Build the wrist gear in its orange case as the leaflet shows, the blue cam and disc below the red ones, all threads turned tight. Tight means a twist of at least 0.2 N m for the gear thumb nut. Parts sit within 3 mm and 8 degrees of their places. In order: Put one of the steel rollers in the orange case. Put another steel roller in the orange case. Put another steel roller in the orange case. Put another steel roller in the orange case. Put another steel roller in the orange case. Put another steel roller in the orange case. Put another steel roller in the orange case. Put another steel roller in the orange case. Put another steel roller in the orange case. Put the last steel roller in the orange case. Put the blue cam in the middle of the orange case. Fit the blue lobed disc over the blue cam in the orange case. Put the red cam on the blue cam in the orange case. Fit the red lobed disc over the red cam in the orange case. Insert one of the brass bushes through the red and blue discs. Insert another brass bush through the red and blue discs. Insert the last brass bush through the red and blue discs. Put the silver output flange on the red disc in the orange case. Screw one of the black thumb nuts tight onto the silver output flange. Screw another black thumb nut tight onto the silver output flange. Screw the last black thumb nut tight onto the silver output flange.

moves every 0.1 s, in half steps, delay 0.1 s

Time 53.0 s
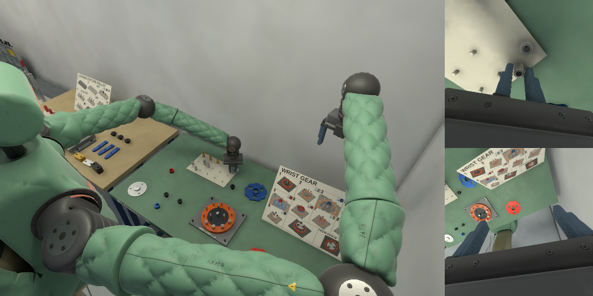C542 R585640398500600500569500427110e542609280 L507784512500600500600500501015e393673523

hold
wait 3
L497478500
L498458496
L497436475e510472503
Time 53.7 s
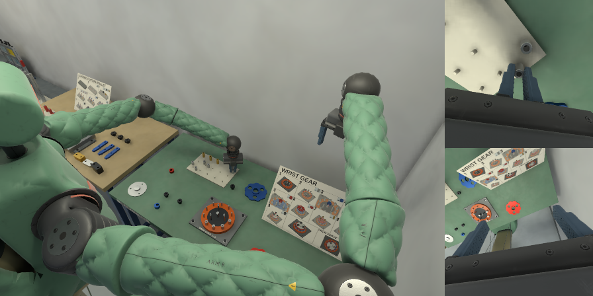C542 R586640398500600500569500427110e542609280 L507782513500600500600500501015e392672523

L493432444e510468503
L492444418
L491464397
L492478385
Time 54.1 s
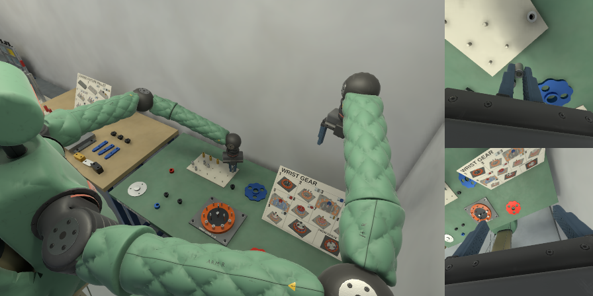C542 R585640398500600500569500427110e541609280 L507770499500600500600500501015e392665526

L491484387
L491484384
L489484386
L489484386
